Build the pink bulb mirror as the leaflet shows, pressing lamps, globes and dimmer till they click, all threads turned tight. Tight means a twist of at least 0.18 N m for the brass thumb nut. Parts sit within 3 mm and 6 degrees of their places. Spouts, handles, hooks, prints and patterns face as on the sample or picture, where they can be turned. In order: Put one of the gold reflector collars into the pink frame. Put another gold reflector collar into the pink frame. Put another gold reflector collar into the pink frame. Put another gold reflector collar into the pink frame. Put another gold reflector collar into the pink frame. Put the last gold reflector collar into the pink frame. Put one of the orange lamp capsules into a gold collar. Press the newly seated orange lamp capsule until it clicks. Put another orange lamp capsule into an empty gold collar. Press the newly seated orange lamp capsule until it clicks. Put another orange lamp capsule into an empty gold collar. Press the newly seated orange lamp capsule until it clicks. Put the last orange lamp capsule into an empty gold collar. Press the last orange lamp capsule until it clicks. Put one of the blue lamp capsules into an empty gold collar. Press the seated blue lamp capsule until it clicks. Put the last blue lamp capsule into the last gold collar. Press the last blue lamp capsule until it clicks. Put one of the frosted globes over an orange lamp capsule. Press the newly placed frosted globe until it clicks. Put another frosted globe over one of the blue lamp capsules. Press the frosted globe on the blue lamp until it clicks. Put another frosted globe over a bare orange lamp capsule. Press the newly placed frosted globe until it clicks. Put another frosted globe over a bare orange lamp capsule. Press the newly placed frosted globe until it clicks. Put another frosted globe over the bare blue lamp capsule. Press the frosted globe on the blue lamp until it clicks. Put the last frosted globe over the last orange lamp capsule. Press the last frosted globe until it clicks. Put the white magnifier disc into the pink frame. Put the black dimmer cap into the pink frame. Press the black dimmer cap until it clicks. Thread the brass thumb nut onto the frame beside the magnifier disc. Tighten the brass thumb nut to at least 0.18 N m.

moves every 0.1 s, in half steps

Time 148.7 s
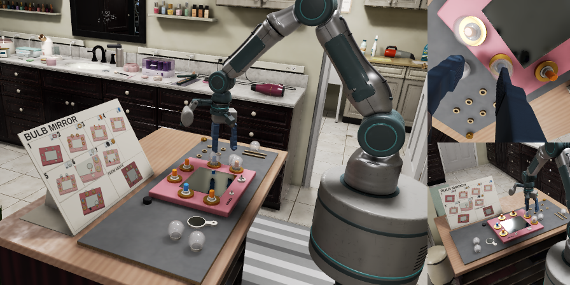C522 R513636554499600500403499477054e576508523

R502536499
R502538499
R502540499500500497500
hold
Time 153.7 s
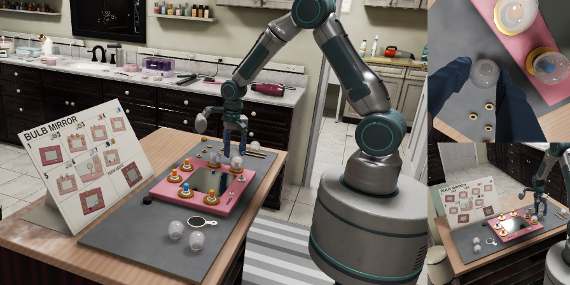C522 R525643566500600500403500476044e578509531

R459410474500488500500
R442426463500484500500
R424452452500478500500
R413474445500474500500
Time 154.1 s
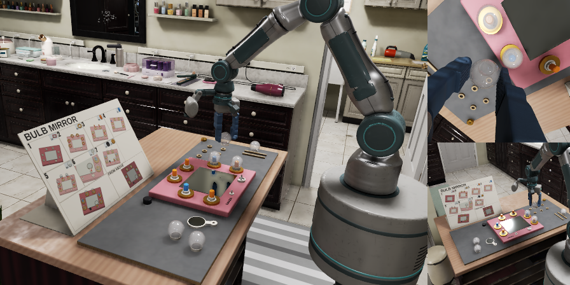C522 R513627559500600501406500465044e580505523

R407496440498472501500
R407512440498472501500
R411528442498472501500
R416538445498474501500
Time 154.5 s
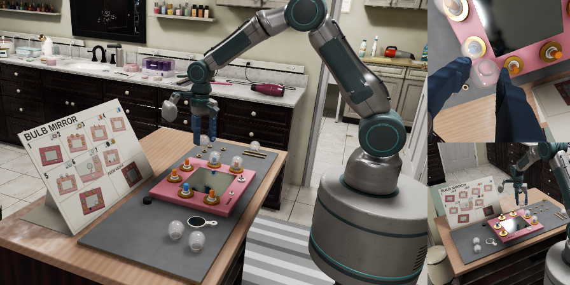C522 R494629547501600500415501447044e568513519

R432538458500480503500
R453532469500486503500
R479518484
hold
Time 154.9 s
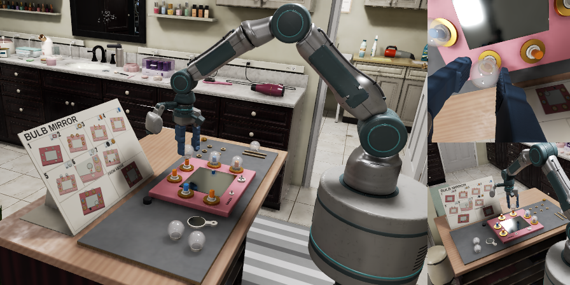C522 R483635540500600500422500438044e559520517

hold
hold
hold
hold
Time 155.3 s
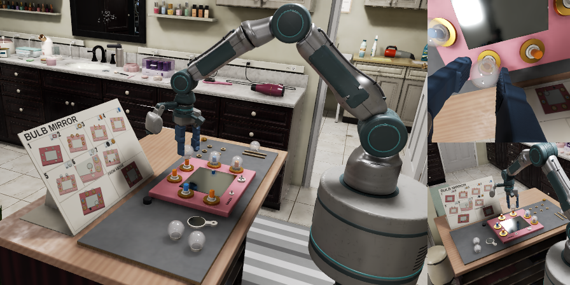C522 R483635540500600500421500438044e559519517

R501514502
R501528502
R501534502
R503528500
